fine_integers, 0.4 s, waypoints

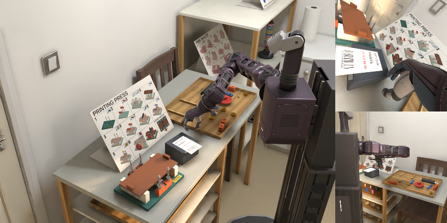R 392 -212 104, 3 -1 -100, 100 2 3, 28, tips 12 19 104, 20 60 105, 6 60 105, -8 34 55, -18 32 50. Base. Camera 435 1246 1153, 4 -83 -55, -100 -5 0
39159,-21162,10390,21791,22213,249,2809,1243,1902,10390,2026,5958,10521,557,5985,10504,-843,3407,5516,-1801,3248,4991,0,0,0

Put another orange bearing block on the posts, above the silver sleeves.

36336,-30135,7962,25489,17952,149,2810,1246,1912,10391,2033,6043,10529,558,5978,10507,-849,3407,5531,-1746,3257,4916,-134,-114,-1
